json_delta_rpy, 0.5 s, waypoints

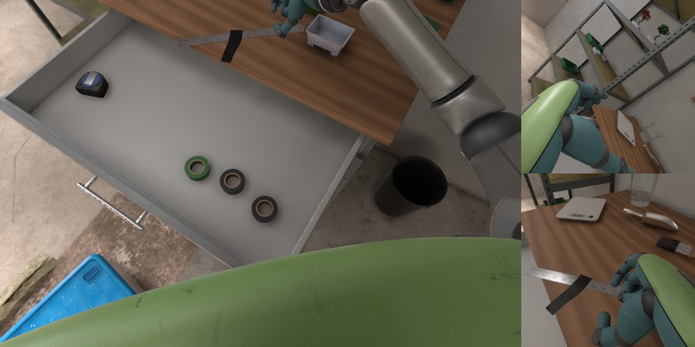R 642 -169 982, 10 57 -82, 99 -11 4, 24, tips 16 20 106, 16 74 108, 6 44 74, -10 40 65, -21 39 59. L 506 377 1144, 59 -80 -4, -80 -60 -1, 96, tips 15 12 123, 21 -106 124, 4 -106 125, -13 -107 122, -28 -104 102. Camera 107 -14 1427, 39 -9 -92, -23 -97 0

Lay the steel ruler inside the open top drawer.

{"right": {"position": {"x": 74.5, "y": 29.1, "z": -64.0}, "rotation": {"roll": -6.8, "pitch": 2.9, "yaw": 1.4}, "grip": 0.28, "thumb": {"thumb_x": -0.1, "thumb_y": -2.1, "thumb_z": 0.5}, "index": {"index_x": -0.2, "index_y": 2.2, "index_z": 0.6}, "middle": {"middle_x": 0.0, "middle_y": 0.1, "middle_z": 0.7}, "ring": {"ring_x": 0.0, "ring_y": 0.1, "ring_z": 0.4}, "little": {"little_x": 0.0, "little_y": 0.0, "little_z": 0.4}}, "left": {"position": {"x": 0.0, "y": 0.2, "z": -0.1}}}
